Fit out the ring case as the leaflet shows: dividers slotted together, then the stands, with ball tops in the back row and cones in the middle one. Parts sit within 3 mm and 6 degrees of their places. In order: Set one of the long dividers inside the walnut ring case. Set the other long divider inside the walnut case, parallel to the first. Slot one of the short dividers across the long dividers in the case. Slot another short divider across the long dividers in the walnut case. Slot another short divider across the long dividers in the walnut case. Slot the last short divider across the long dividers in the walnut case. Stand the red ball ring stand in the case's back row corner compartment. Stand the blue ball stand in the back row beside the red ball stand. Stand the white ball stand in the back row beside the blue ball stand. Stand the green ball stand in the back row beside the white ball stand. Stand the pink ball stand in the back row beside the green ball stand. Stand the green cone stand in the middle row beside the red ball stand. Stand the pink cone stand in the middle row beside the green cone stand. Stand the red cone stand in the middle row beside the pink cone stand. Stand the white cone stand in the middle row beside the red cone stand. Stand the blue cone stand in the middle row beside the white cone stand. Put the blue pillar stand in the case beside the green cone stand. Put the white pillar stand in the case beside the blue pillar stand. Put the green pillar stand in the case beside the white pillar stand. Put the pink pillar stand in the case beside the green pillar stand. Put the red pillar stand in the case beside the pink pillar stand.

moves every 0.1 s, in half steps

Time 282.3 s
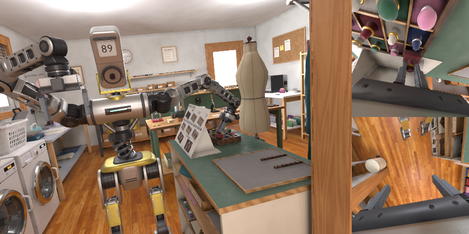C510 R410517415500600500597500523110e344478439 L560590580443581487523500403020e540506557

L502504500503498482500
L502502500503498480500
L502500500501498484500
L502500500500500490500
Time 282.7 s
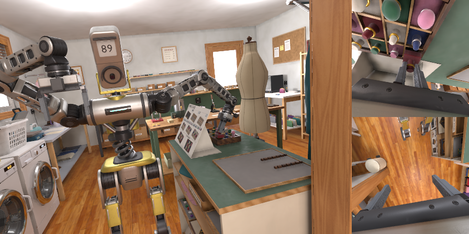C510 R410517415500600500597500523110e344478439 L561591580454588487524498403020e536499559

L500500500501500496500
hold
hold
L500500500
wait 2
L500502500
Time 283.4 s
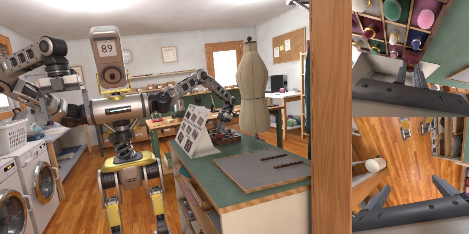C510 R410517415500600500597500523110e344478439 L561591580455589487524498403020e535498559

L500506500500500502500
L500510500499500504500
L500510498
L500510500
